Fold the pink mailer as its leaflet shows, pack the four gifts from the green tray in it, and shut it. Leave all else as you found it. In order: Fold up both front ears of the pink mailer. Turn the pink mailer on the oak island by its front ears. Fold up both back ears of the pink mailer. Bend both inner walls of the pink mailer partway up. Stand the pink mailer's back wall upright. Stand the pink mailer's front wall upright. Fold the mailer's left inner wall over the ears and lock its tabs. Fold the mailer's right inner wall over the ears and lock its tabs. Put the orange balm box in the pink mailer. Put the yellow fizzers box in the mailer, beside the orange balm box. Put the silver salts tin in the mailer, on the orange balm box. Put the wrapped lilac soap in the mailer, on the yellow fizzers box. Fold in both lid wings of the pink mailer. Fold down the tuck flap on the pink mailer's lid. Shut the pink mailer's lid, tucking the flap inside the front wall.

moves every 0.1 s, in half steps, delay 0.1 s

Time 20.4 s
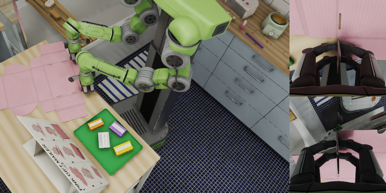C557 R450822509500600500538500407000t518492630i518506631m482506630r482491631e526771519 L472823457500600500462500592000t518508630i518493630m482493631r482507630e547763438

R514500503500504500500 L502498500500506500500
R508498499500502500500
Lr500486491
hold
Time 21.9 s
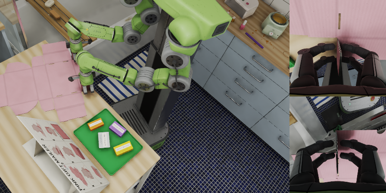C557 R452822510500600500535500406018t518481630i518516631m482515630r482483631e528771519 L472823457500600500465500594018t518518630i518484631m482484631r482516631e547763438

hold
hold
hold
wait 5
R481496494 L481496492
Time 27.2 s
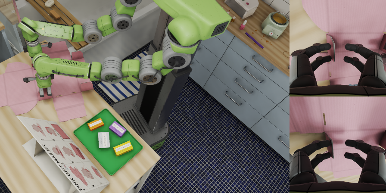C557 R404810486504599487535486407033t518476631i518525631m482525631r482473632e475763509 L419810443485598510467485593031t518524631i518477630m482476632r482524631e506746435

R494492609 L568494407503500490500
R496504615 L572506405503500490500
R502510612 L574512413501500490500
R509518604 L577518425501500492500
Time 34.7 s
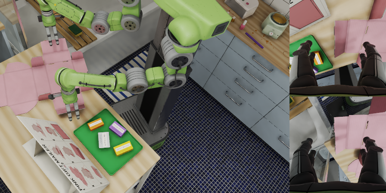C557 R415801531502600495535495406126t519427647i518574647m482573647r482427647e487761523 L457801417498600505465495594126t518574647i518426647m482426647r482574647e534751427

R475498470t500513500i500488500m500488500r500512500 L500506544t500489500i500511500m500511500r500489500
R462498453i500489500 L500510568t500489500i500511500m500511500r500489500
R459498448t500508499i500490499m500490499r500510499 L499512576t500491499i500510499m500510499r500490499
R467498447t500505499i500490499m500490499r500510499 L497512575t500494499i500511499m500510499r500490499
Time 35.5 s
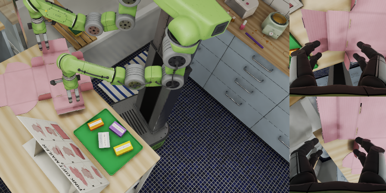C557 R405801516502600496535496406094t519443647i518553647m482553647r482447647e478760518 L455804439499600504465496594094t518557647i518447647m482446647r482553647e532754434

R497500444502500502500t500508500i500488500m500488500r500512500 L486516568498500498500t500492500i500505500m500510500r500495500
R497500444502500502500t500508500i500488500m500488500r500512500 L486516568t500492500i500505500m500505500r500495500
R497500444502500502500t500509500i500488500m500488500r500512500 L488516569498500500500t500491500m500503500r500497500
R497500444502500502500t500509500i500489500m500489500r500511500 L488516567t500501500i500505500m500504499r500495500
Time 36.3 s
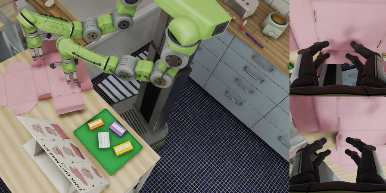C557 R403801493500600500535500406046t519466647i518528647m482528647r482472647e475760508 L449812468501600500465500594050t518538646i518471645m482471645r482529645e523754446

Rt500501500i500499500m500499500r500501500 Lt500502500i500493500
Rt500504499i500496499m500496499r500504499 Lm500492501
Rt500502500i500505501m500505501r500495501 L504498498r500504500
R502502500 L502504498
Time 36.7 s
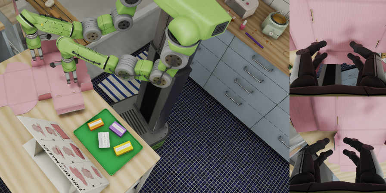C557 R403801492500600500535500406034t519472646i518523646m482522646r482477646e475761508 L449812469500600500465500594060t518539646i518462647m482462647r482537647e523754447

R498526504 L500530498
R497550508 L500558500500502500500
R499556506 L502558500
R502542500 L502542500
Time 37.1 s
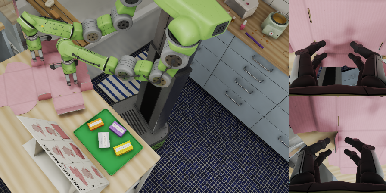C557 R402807493501600500535500406035t519474646i518525646m482525646r482474646e475763509 L448818469500600500465500594062t518539646i518461646m482461647r482539647e522756447

R504522498 L502528500
L506524497
L506526497
hold
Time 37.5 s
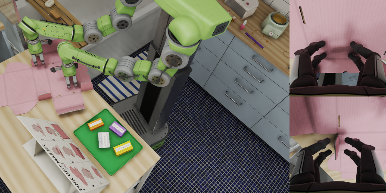C557 R402813493500600500535500406035t519474646i518526646m482525646r482474646e476765509 L448823469500600500466500594063t518539646i518460646m482460646r482538646e522757447

Li500501501r500501501
Lm500502501r500502501
Li500502501
hold
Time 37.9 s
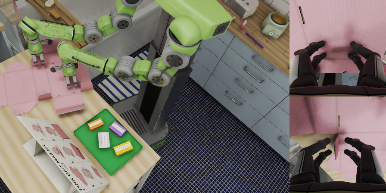C557 R403813493500600500535500406035t519474646i518526646m482525646r482474646e476765509 L448823469500600500466500594063t518539646i518460646m482459646r482538646e521757447

Lm500503501
R498500498 Li500503501r500503501
Lr500503502
Li500503502m500504502
Lr500504502
Li500504502
Rm500492501r500508501 Lm500504501
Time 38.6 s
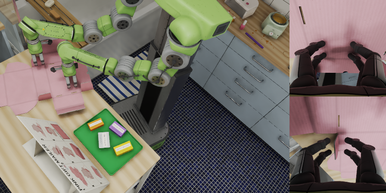C557 R402813493500600500535500406035t519474646i518526646m482525646r482474646e476765509 L448823469500600500466500594063t518539646i518460646m482460646r482538646e521757447

R498500500m500484495r500516495 Li500503501
Rm500484495r500516495
Rm500484494r500516494 Lr500505501
Rm500486495r500514495 Li500503500
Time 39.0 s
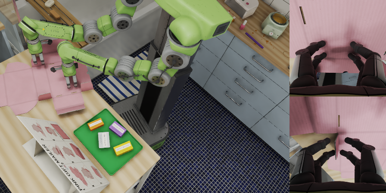C557 R402812493500600500535500406035t519474646i518526646m482511642r482488643e476765509 L448823469500600499466501594062t518539646i518461647m482460647r482538647e521757447

Rm500487495r500513495
Rm500486493r500514493 Lm500504500
Rm500486492r500514492 Li500503500
hold
Rr500514492 Lr500505502
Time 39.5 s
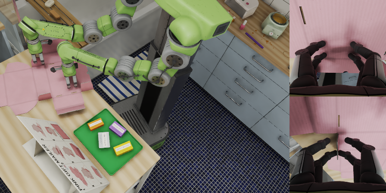C557 R402813493500600500535500406035t519474646i518526646m482507642r482493642e476765509 L448823469500600500466500594062t518539646i518461647m482461647r482539646e521757447

Lm500504501
L506526497
hold
R506496501
R520488502
R533484505 Lm500505501r500506501
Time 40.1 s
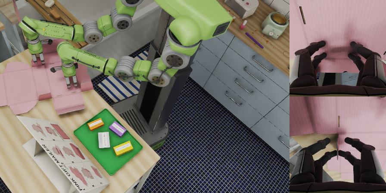C557 R403812493500600500535500406035t519474646i518526646m482506641r482493641e476765509 L448823469500600500466500594062t518539646i518461646m482461647r482539647e521757447

R537486511 Li500504501
R539490512
R541494514
R541500514
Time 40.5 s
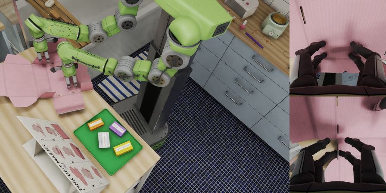C557 R409809494500600500535500406035t519474646i518526646m482506641r482493641e482767510 L448823469500600500466500594062t518539646i518461646m482461647r482539647e521757447

R539506514
R539514514 Li500501500
R539520512 Lr500503501
R537528513 Lm500504500
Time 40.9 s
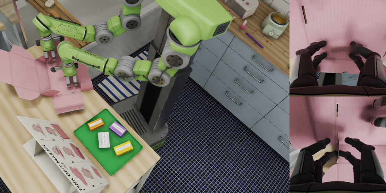C557 R418810498499600500535500406035t519474646i518526646m482506641r482493641e490769512 L448823469500600500466500594060t518539646i518463646m482461647r482541647e521757447

R533534513 Li500500501r500502501
R531538513
R525540510 Li500499501m500503501r500501501
R519536506
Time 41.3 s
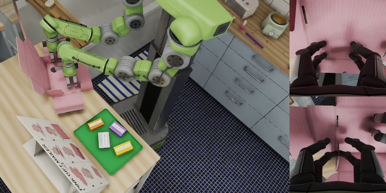C557 R425814500499600499535500406035t519474646i518526646m482507640r482494640e497772514 L448823469500600500466500594060t518539646i518463646m482462646r482541647e521757447

R506524503 Li500498501r500500501
R500516502 Lm500503501
Li500498501
Li500497501m500503501r500500501
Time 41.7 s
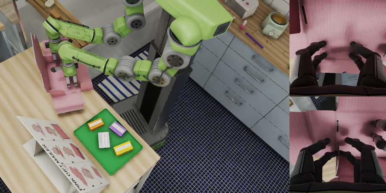C557 R427817501499600499535500406035t519474646i518526646m482507640r482494640e500774515 L448823469500600500466500594061t518539646i518462646m482461646r482541647e521757447

Li500500501
R498514500502502498500 L505512493500500500500t500495500i500505500m500506500r500495500
R500518502 L509488489500500502500m500505500
R502520504502504498500 L516474474497500510500t500495500i500505500m500505500r500495500
R507518505 L524464458494502521500t500495500i500505500m500505500r500495500
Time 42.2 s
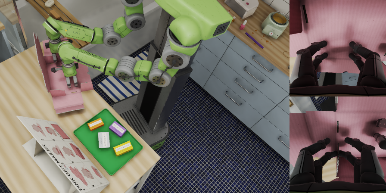C557 R426818501499600500534500406035t519474646i518526646m482507640r482494640e500774515 L449823468500600500466500594054t518536646i518466647m482465647r482539647e523757446

R509512505500504498500 L537470444490502525500t500495500i500505500m500505500r500495500
L541472440490502527500t500495500i500505500m500505500r500495500
L539478444489504529500t500495500i500505500m500505500r500495500
L538480450489504529500t500495500i500505500m500505500r500495500
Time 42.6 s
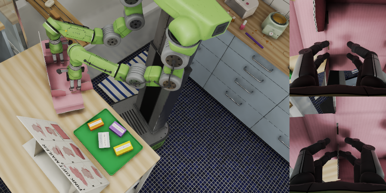C557 R427819502499600499532500405035t519474646i518526646m482507640r482494640e501775515 L454816458484599495467499594043t518530646i518471647m482470647r482533647e538763441

R504512502502500498500 L541488468487502533500t500496500i500505500m500505500r500495500
L545498490485500537500t500496500i500505500m500505500r500495500
L551508507486500541500t500496500i500505500m500505500r500495500
L550510516486500543500t500496500i500505500m500505500r500495500
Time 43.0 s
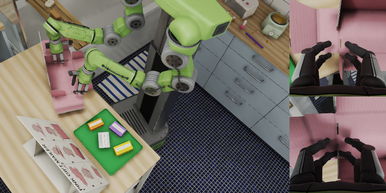C557 R427819502499600500531500405035t519474646i518526646m482507640r482494639e501775515 L462813451461591487469500595032t518525646i518477647m482476647r482528647e559768436

L550510518486500543500t500496500i500505500m500505500r500495500
L550510518486500543500t500496500i500505500m500505500r500495500
L537510515489500533500t500496500i500505500m500505500r500495500
L519506508t500496500i500505500m500505500r500495500
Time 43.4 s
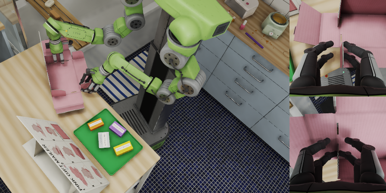C557 R427819502499600500532500405035t519474646i518526646m482507640r482494639e501775515 L471814454436574479469500595021t518520646i518482647m482481647r482522647e577772427

Lt500496500i500505500m500505500r500495500
Lt500496500i500505500m500505500r500495500
Lt500496500i500505500m500505500r500495500
Lt500496500i500505500m500505500r500494500
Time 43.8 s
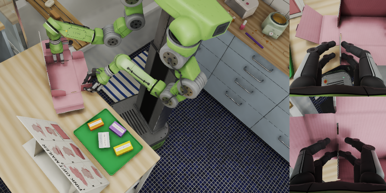C557 R427819502499600500531500405035t519474646i518526646m482507640r482494639e501775515 L473815455431568477469500595011t518515646i518488647m482487647r482517647e580772425

Lt500496500i500505500m500505500r500494500
Lt500496501i500505500m500505500r500494500
R504512502 Lt500496500i500501499m500505499r500499499
Lt500495500i500500499m500504500r500500499
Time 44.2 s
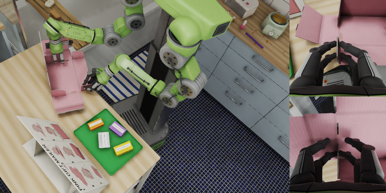C557 R427819502499600500531500405035t519474646i518526646m482507640r482494639e501775515 L473815455431568477469500595002t518510647i518492647m482492647r482513648e580772425

Lt500494497i500511495m500509496r500488495
Lt500484491i500529484m500523486r500471485
Lt500475483i500542471m500535473r500459473
Lt500472482i500542468m500537471r500457470
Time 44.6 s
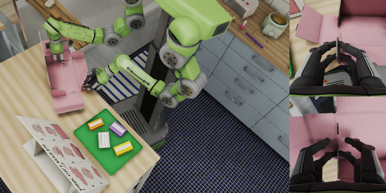C557 R427819502499600500531500405035t519474646i518526646m482507640r482494639e501775515 L473815455431568477469500595000t518507646i518493647m482497646r482511647e580772425

Lt500473482
L498498498501500494500
L489494495506500477500
L481488492511500463500
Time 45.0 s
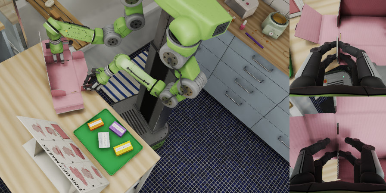C557 R427819502499600500532500405035t519474646i518526646m482507640r482494639e501775515 L473815455432569478469499595000t519506645i518494646m482498645r482510646e579772425

L477488492514500457500
L475488492514500455500
L475490492514500455500
L473492492514500455500
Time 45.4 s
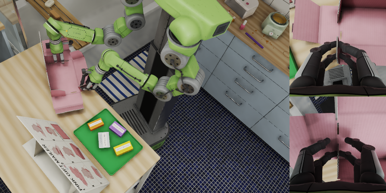C557 R427819502499600500532500405035t519474646i518526646m482507640r482494639e501775515 L469813453453587485468500595000t519506645i518494646m482497645r482509646e568770433

L473496492514500455500
L471498491514500455500
L471502491516500454500
L477502492514500461500t500474483i500541470m500537470r500460472
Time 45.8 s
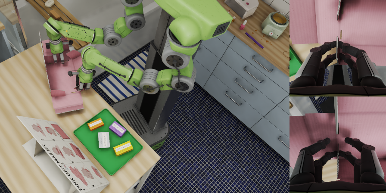C557 R427819502499600500532500405035t519474646i518526646m482507640r482494639e501775515 L465812452482598494468500595000t519506645i518494646m482497645r482509646e549764437

L488502497508500475500
hold
hold
L492512497
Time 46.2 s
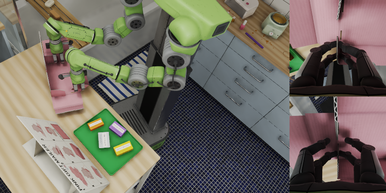C557 R427819502499600500531500405035t519474646i518526646m482507640r482494639e501775515 L462812451500600500468500595000t519506645i518494646m482497645r482509646e537758438

L479520494t500479488i500535477m500531478r500466479
L477526492t500483491i500530482m500527483r500471484
L477530492t500485492i500527485m500523487r500475487
L481536492t500486493i500524488m500520490r500478490
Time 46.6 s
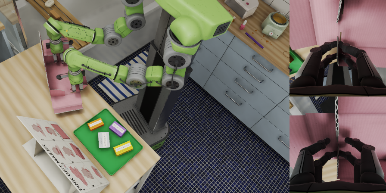C557 R427819502498600500532500405035t519474646i518526646m482507640r482494640e501775515 L459813451501600501469499595000t518507646i518494646m482496644r482508645e534758438

L481540490t500487493i500522488m500519491r500480491
L485540491t500488494i500520489m500517492r500482492
L489542493t500489495i500519490m500516493r500483493
L491540495t500490495i500518491m500515493r500484493
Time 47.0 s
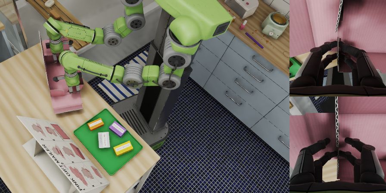C557 R427819502499600500531500405035t519474646i518526646m482507640r482494639e501775515 L455816450501600501468499595000t518507646i518494647m482496645r482508645e530758438

L495540494
Li500517492m500514494r500484494
L504522498r500485494
L506516497498502502500
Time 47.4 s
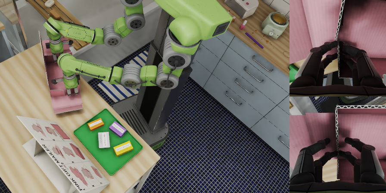C557 R427819502499600500531500405035t519474646i518526646m482507640r482494639e501775515 L453820449501600501468499595000t518508646i518494647m482496645r482509645e529759438

L506516497t500490495i500516492
Lm500513495
Rt500507500i500491500
Rt500519497i500484495
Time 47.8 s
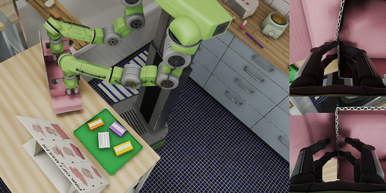C557 R427819502499600500531500405035t519474646i518526646m482507640r482494639e501775515 L453821449500600501469499595000t518507646i518494647m482496645r482509645e529759438

Rt500523494i500484495
Rt500523492i500484493
Rt500519492i500485492
Rt500520490i500485492
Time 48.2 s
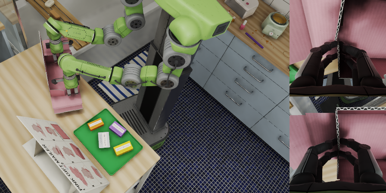C557 R427819502499600500531500405000t519496642i518511642m482507640r482494639e501775515 L453821449500600501469499595000t518507646i518494647m482496645r482509645e529759438

Rt500520490
Rt500520489
hold
hold
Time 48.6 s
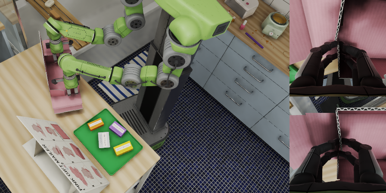C557 R427819502499600500532500405000t518501642i518514643m482507640r482494639e501775515 L453821449500600501469499595000t518507646i518494647m482496645r482509645e529760438

hold
L500500500500500500500
hold
hold
hold
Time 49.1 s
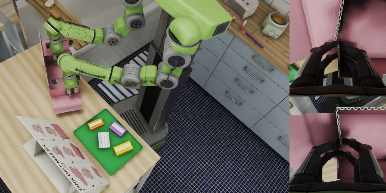C557 R427819502499600500532500405000t518502642i518515643m482507640r482494639e501775515 L453821449501600501469499595000t518508646i518494647m482495646r482509645e529759438

hold
L500500500500500500500
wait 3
R504514500 Lt500493497i500511495m500510495r500489496
R504516500 Lt500498499i500503499m500503499r500497499
R504518500 Lt500501500i500499500m500499500r500501500
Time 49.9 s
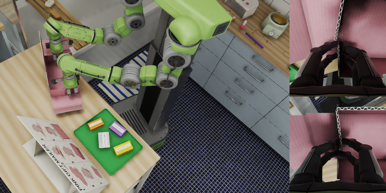C557 R427819502499600500532500405000t518502642i518515643m482507640r482494639e501775515 L453820449502600501469499595000t518508646i518494647m482495646r482509646e528759438

R504520500 L502494498t500501500i500499500m500499500r500501500
L502466496498500502500t500502500i500498500m500498500r500502500
L501434492t500502500i500498500m500498500r500502500
L499412488500500504500t500506500i500492499m500492500r500506500
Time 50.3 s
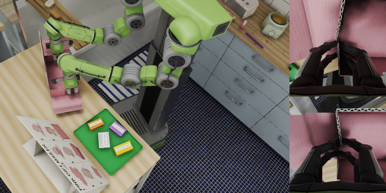C557 R427819502498600500532500405000t518502642i518515643m482507640r482494639e501775515 L453818449501600501469499595002t518510646i518491647m482494646r482512646e529758438

L500410478503502506500t500511500i500487499m500486500r500513499
L507438447509504515500t500513500i500486499m500484500r500517499
L514474414514504521500m500488501r500510500
L515506398518502516500i500494500r500503501
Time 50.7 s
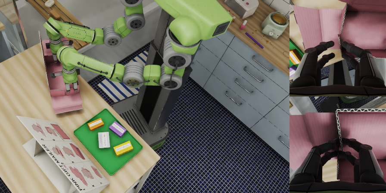C557 R427819502498600500532500405000t518502642i518515643m482507640r482494639e501775515 L453801444494600503470495595023t518520647i518481646m482482646r482523646e532754436

L509520399519502508500r500498501
L505530403518502502500
L504530411516502501500r500498500
L505518445510500501500
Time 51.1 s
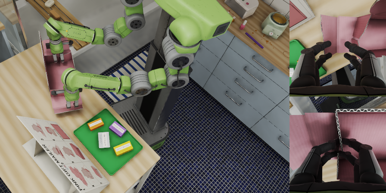C557 R427819502498600500532500405000t518502642i518515643m482507640r482493639e501775515 L456803426487598515472482594033t518525647i518475646m482476647r482526647e538758427

L502506480
hold
hold
hold
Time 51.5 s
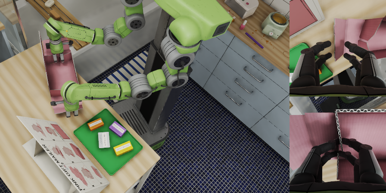C557 R427819502498600500532500405000t518502642i518515643m482507639r482493639e501775515 L456807416486597522473475593033t518525647i518475646m482476647r482525647e538758424

hold
L498502500
L498502502
L498500502
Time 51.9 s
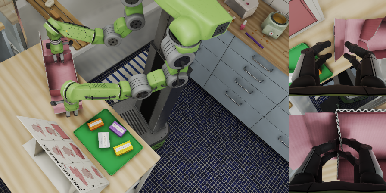C557 R427819502498600500532500405000t518502642i518515643m482507639r482493639e501775515 L456807417486597521473476593033t518525647i518475646m482476647r482525647e538758424

hold
hold
L500530504502500496500
L501558508501500494500
L498566518501500494500
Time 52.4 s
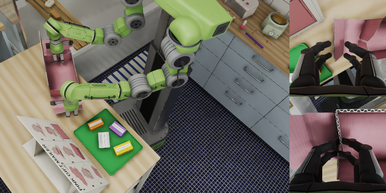C557 R427819502498600500532500405000t518502642i518515643m482507640r482493639e501775515 L456808417487597522473476593033t518525647i518475646m482476647r482525647e537759424

L491552529502500496500
L486538543501500494500
L485526552501500494500
L484514548
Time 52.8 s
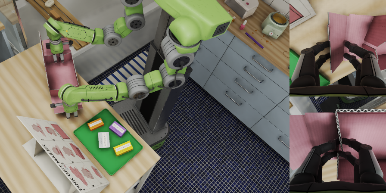C557 R427819502498600500532500405000t518502642i518515643m482507639r482493639e501775515 L455820423492597523471476593033t518525647i518475646m482476647r482525647e535762425

L489508537
L491504529
L492504527
L494502521
